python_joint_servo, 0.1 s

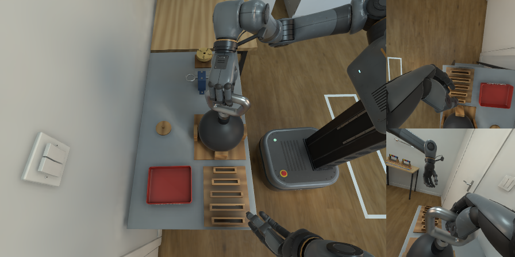R joints 59 25 -19 92 79 -85 -2, 600 31 283, -16 32 -94, 45 87 22, 0, tips 17 40 121, 24 55 123, 6 48 119, -13 50 119. L joints 109 98 -117 88 -54 68 -52, 576 359 233, 51 -65 -56, 36 -43 83, 20, tips 17 -29 124, 25 -65 125, 6 -65 124, -14 -65 121. Torso joints 569. Camera 707 340 774, 1 -42 -91, -100 6 -4
right.servo_j([1.026, 0.430, -0.337, 1.602, 1.378, -1.481, -0.039])
right.gripper.move(0.000)
right.move_thumb(0.017, 0.040, 0.121)
right.move_index(0.024, 0.055, 0.123)
right.move_middle(0.006, 0.048, 0.119)
right.move_ring(-0.013, 0.050, 0.119)
left.servo_j([1.898, 1.707, -2.049, 1.532, -0.935, 1.195, -0.911])
left.gripper.move(0.020)
left.move_thumb(0.017, -0.029, 0.124)
left.move_index(0.025, -0.065, 0.125)
left.move_middle(0.006, -0.065, 0.124)
left.move_ring(-0.014, -0.065, 0.121)
torso.move(0.569)

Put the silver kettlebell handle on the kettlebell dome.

right.servo_j([1.014, 0.431, -0.340, 1.609, 1.374, -1.475, -0.043])
right.move_thumb(0.020, 0.063, 0.111)
right.move_index(0.023, 0.038, 0.115)
right.move_middle(0.006, 0.043, 0.116)
right.move_ring(-0.013, 0.047, 0.119)
left.servo_j([1.899, 1.710, -2.048, 1.535, -0.937, 1.195, -0.910])
left.move_middle(0.006, -0.065, 0.125)
left.move_ring(-0.014, -0.066, 0.121)
